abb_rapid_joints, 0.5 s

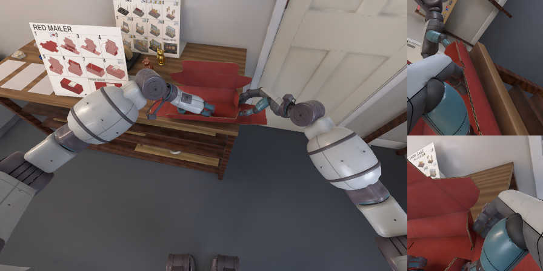R joints 41 42 -19 110 63 -43 46, 711 -154 825, 7 81 -58, 100 -8 0, 62, tips 21 17 153, 29 102 155, 6 98 155. L joints 68 41 -49 110 70 -59 -54, 682 51 800, 40 -8 -91, 10 99 -4, 102, tips 15 2 153, 28 -122 155, 6 -119 154. Torso joints 408. Base. Camera 212 2 1346, 54 2 -84, 3 -100 0
T_ROB_R: MoveAbsJ [41.2,41.5,-19.2,110.1,63.2,-43.2,46.1], vmax, fine, tool0;
T_ROB_R: g_MoveTo 62.1;
T_ROB_R: Set_thumb [20.7,17.4,153.2];
T_ROB_R: Set_index [29.4,101.8,154.5];
T_ROB_R: Set_middle [5.7,97.9,155.2];
T_ROB_L: MoveAbsJ [67.8,41.0,-49.1,110.4,69.7,-59.4,-54.2], vmax, fine, tool0;
T_ROB_L: g_MoveTo 102.0;
T_ROB_L: Set_thumb [15.2,1.8,152.8];
T_ROB_L: Set_index [27.8,-122.5,154.5];
T_ROB_L: Set_middle [5.7,-118.6,154.4];
Set_torso [407.9];
Set_base [0.0,0.0,0.0];

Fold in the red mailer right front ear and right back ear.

T_ROB_R: MoveAbsJ [42.7,40.5,-20.4,110.3,60.2,-45.3,47.9], vmax, fine, tool0;
T_ROB_R: g_MoveTo 78.3;
T_ROB_R: Set_thumb [21.2,8.4,153.1];
T_ROB_R: Set_index [29.4,106.8,154.5];
T_ROB_R: Set_middle [5.8,107.4,154.1];
T_ROB_L: MoveAbsJ [67.5,40.6,-49.6,109.2,69.0,-59.2,-54.4], vmax, fine, tool0;
T_ROB_L: g_MoveTo 102.8;
T_ROB_L: Set_thumb [21.2,3.4,153.2];
T_ROB_L: Set_index [29.4,-120.8,155.0];
T_ROB_L: Set_middle [5.7,-118.8,154.4];
Set_base [-0.1,0.0,0.0];
